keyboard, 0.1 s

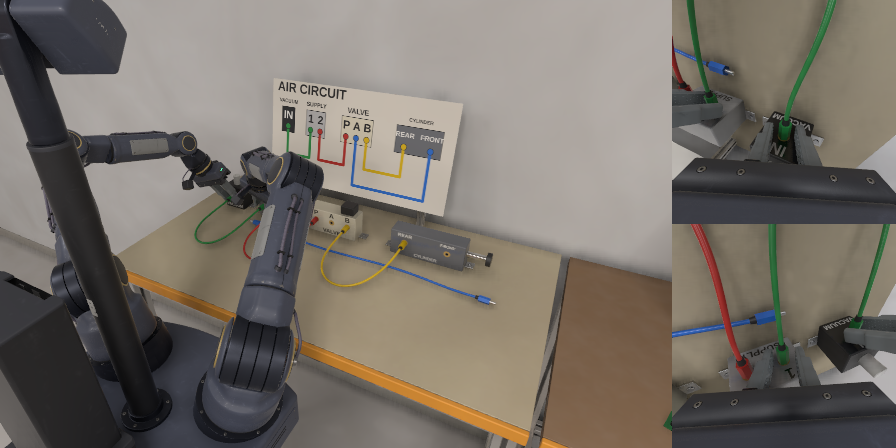R -228 678 1194, -9 85 51, -83 -35 43, 28. L -336 679 1253, 47 86 21, -83 35 44, 28. Base. Camera 728, 0 53 85, 100 1 0

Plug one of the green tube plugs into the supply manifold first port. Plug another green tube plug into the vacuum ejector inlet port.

R> r3 s2 L> a2 r3
